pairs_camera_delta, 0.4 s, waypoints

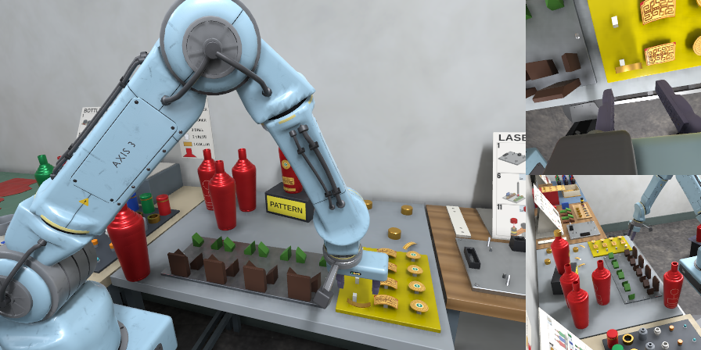R 162 214 628, 19 78 60, 93 6 -36, 53. Base. Camera 500, -8 -94 -34

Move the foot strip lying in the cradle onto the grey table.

position x=+3 y=+28 z=+12 rotation rx=+0.0 ry=+0.1 rz=-0.1 | base forward=+0 left=+0 turn_left=+0.0
